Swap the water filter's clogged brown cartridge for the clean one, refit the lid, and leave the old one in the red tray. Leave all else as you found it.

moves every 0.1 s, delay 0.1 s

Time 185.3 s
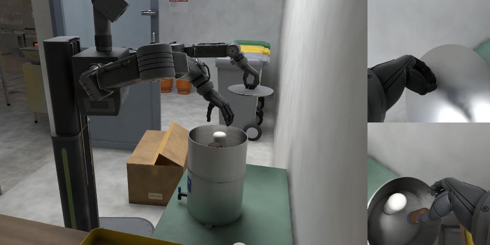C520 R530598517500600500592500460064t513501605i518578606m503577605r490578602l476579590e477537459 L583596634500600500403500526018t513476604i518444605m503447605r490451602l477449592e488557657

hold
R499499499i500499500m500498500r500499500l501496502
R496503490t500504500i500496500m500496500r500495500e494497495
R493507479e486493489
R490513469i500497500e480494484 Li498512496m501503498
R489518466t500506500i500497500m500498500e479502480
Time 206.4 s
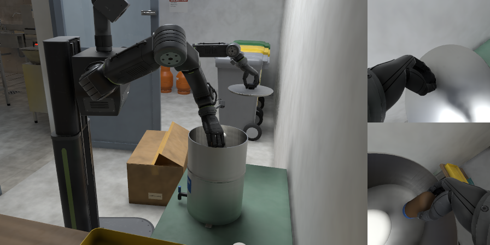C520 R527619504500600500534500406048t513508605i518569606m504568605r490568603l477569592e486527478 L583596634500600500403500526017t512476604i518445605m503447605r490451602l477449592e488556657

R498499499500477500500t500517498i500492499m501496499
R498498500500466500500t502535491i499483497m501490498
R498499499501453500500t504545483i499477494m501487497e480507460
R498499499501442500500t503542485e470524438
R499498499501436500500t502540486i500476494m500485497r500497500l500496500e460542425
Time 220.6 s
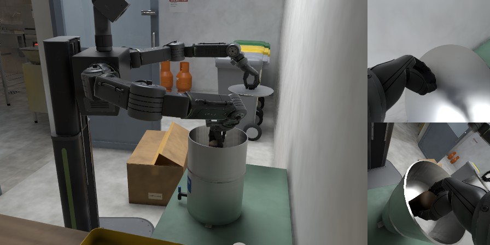C520 R527618504500600500475500597044t512511605i518568605m503568606r489561602l477562592e471559448 L583596633500600500403500526018t512477604i518445605m503447605r490451602l477449592e488556657

hold
hold
R499497500t501521496i499487498m500492498
R498487500t503533491i499480496m500488497
R498475500500501500500t505544483i499474493m500485496
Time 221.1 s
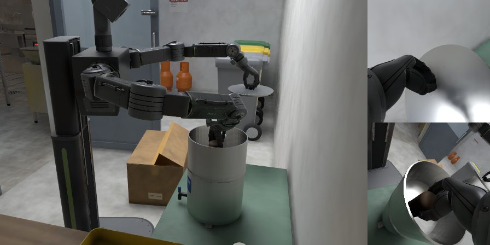C520 R527618504500600500475500597044t512511604i518568606m503568605r489561602l477562592e472559448 L583596633500600500403500526018t512477604i518445605m503447605r490451602l477449592e488556657

R498464500500507500500t505544483
R499457500500514500500i498473493m501483496r500498500l500498500
R499449500500523500500t505540485i498474493r501494499e484481491
R499442500500530500500t504535489i498478495m502485496r501495499l500499500
R498439501500534500500t503530492i499481496m502488497
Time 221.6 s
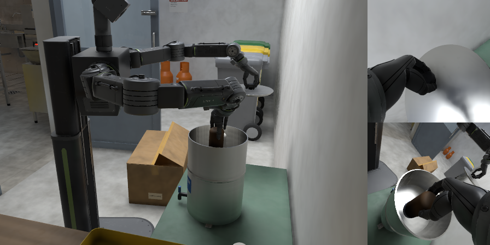C520 R527603504500600500489500599043t512512604i518568605m502567606r489560602l477561592e467554445 L583596633500600500403500526018t512477604i518445605m503447605r490451602l477449592e488556657

R498439503500536500500t501525495i499485498m501490498r500498500
R499446511500536500500t500520496i499487498m501491498r500499500
R500457521500534500500t500518497i498488498m501492498e496478503
R501473537500530500500t500517497e507475511
R502486551500526500500t500524495i498485498m501490498e518472520
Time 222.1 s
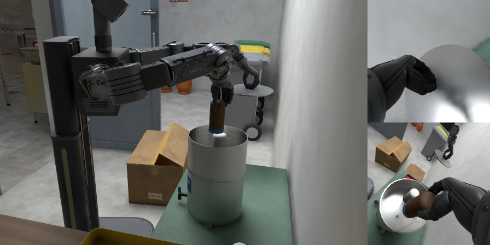C520 R527579507500600499542501591044t514511605i519567605m503567606r489559602l477561592e460545443 L583596633500600500403500526018t512477604i518445605m503447605r490451602l477449592e488556657

R503498563500524500500t502534491i499481496m501488497r500498499e527470529
R503505570500523500500t502539487i499478495m501487496r500497499e534468539 Lt500487496i500511496
R502509574500523500500t503539487i499477495m501486496e537467549
R502511574501523499500e537467558
R502515572501523499500t502537488i498478495m501487496e536472565 Lt502483495i499512496
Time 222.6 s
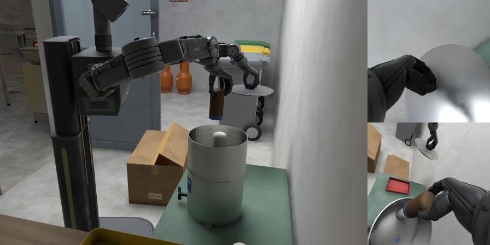C520 R529577534498600499573502568043t513511605i519567605m503567605r489558602l477561592e471531456 L583596633500600500403500526018t511477604i518446605m503447605r490451602l477449592e488556657

R503519568501523499500t502533490i498480496m501488497e534478570 Lt503481494i499513496m501503499
R504528561500522500500t501529493i498483497m501489498r501498500e532489570 Lt504480494
R506538553500521499500t501525494i499485497m501490497r501499500e530500568 Lt504479493i498515495m500505498r500501500l500501500
R507550544500520499500t500523496i499486498m501490498e528513564
R508559538501520499500t500521496i499487498e530530557
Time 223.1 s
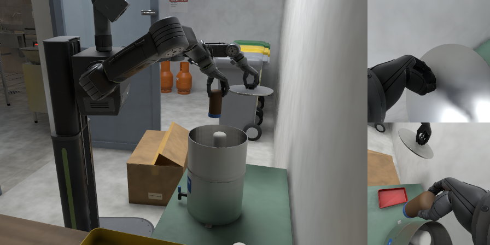C520 R532588563498600499592502539043t513511605i518568606m503567606r489559602l477561592e486522485 L583596634500600500403500526017t511476604i519446605m503447605r490451602l477449592e488556657

R508564534501520499500t500522496i498486498m501491498e530545552 Lt503481494i499515496m501504499l500501500
R508566532501520499500t500525495i498485498m501491498e528558548
R508567531500520499500t501531492i498482496m501489497e522563550
R507567532500520499500t502536490i499480496m501488497r500498500e515567550 Lt502483495i500513496
R507567532500520498500t502536489i499479495m501487496e508577546 Lt502485496i500512496m500503499
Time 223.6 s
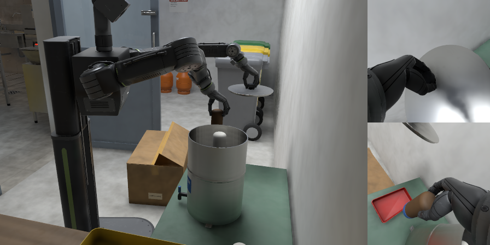C520 R537615580498600500600502510044t513510605i518567606m503567606r489559602l477561592e498541509 L583596634500600500403500526017t512476604i517445605m503447605r490452602l477450592e488556657

R507567531500520498500e500587544 Lt502487496e503501497
R505566525500517499500t502535490m501487497r500499500e491588538 Lt502487497i499510497m500502499
R503565518500514499500t502533491i499481496m501488497e483580533 Lt502488497
R500557509t502531492i499482497r501500500e481567522 Lt502485496i499511497
R498547503t501528493i498484497m501489497e482553513 Lt502484495
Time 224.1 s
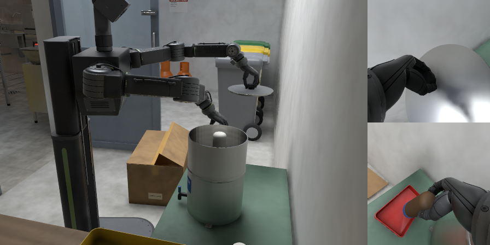C520 R541645593499600500598501482043t513511605i518567605m503567605r489559602l477561592e498575527 L583596634500600499403500526018t512478604i518446605m503447605r490452602l477450592e488556657

R497529499t501526494i498485497m501490497 Lt502483495
Rt501525495m501490498r500499499 Li499512496m500503499
R498504497t501524495i499485498 Lt502483495
Rr500498499
Rt501525495 Lt502482495i500513496
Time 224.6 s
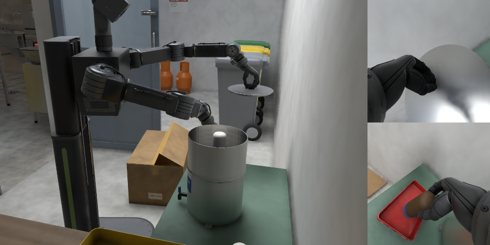C520 R541657594500600500598500479044t513510605i518567605m503567606r489559602l477561592e494589530 L583596634500600499403500526018t512477604i517446605m503447605r490452602l477450592e488556657

Rt501527494i498483497m501489497
Rt502529493
Ri499482496
Rt502530492 Lt502484496i499512497
R499500499m501489497
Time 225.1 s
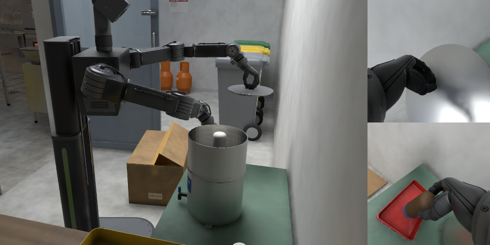C520 R541657594500600500598500479044t513511605i518567606m503567605r489559602l477561592e494589530 L583596634500600499403500526018t512477604i518446605m503447605r490452602l477450592e488556657

R499509499e494511504 Lt502486496i499511497
R498519499e489520506 Lt502487496i499510497m501502499
R498523499e486525506 Lt502488497
R498521499e487522507 Lt502489497i499509497
R499515499e489517506 Lt502486496i499510497
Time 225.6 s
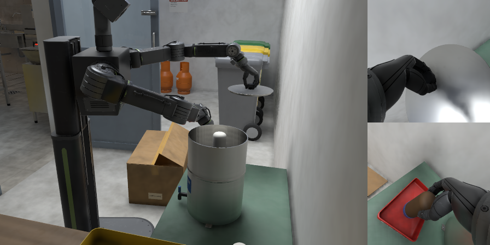C520 R541663594500600499598500479043t513511605i518567605m503567605r489559602l477561592e491594531 L583596634500600499403500526018t512478604i518446605m504447605r490452602l477450592e488556657

R499509499e492511505 Lt502485496
R499505499t501529493i498483497e494508504 Lt502483495i499511497m500503499
R498503499e495507503 Lt502482494i499512496
R498502499 Lt502482495
hold
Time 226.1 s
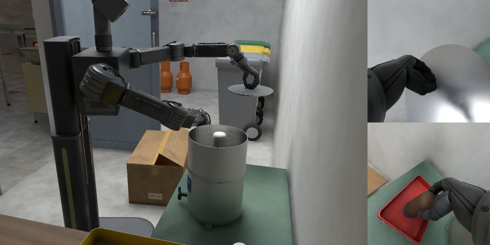C520 R541668594500600500598500479043t513511605i518567605m503567605r489559602l477561592e487600532 L583596634500600500403500526018t513477604i518446605m504447605r490452602l477450592e488556657

hold
hold
Lt502484496
hold
Lt502485496i499511497
Lt502486496
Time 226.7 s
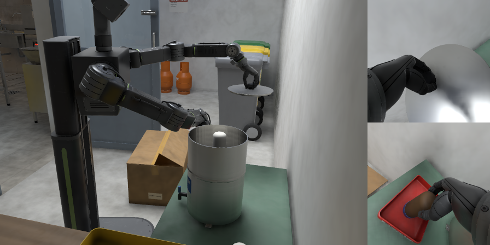C520 R541668594500600500598500479043t513511605i518567605m503567605r489559602l477561592e487600532 L583596634500600500403500526018t512477604i518446605m504447605r490452602l477450592e488556657

Lm500502499
Rt501522496i499487498m501492498r500499500 Lt502487496i499510497
Rt500508500i500496500m500497500
R499500499t500499500i500501500m500501500r500501500 Lt502486496
R499499499t500499500i500501500m500501500r500502500l500502500 Lt502483495i499512497m500503499
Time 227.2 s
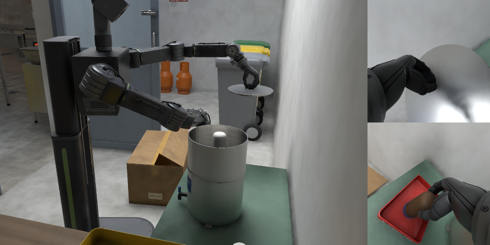C520 R541668594500600500598500479044t513510605i518567605m503567605r489559602l477561592e487600532 L583596634500600500403500526018t513477604i518446605m503447605r490452602l477450592e488556657

R498498499t500499500i500502500m500502500r500503500l500503500 Lt502481494i499513496
R498496499t500498500i500502500m500502500r500503500l500503500 Lm500504499
R498491499500501500500t500494500i500506500m500506500r500507500l500507500 Lt502482494
R499478499500504500500t500491500i500510500m500510500r500515500l500513499 Lt502483495
R500465497500507500500t500494500i500507500m500507500r501514500l500512499e510484496
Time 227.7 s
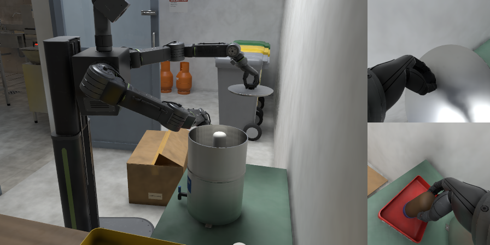C520 R541667594500600500598500479052t513506605i518572606m503571605r489563602l477565592e487600532 L583596634500600499403500526018t513477604i517445605m503447605r490452602l477450592e488556657

R508456485501512500500i500502500e521464490 Lt501484496i500512497m501503499
R516454470500517500500l500503499e527444487 Lt501485496
R524456454500521500500t500501500l500502499e527437482 Lt501486496i499511497m500502499
R530459443499522501500r500501500e521443478 Lt501487496i499510497
R533461439500522501500e515451476 Lt502488497i499509497m500502499
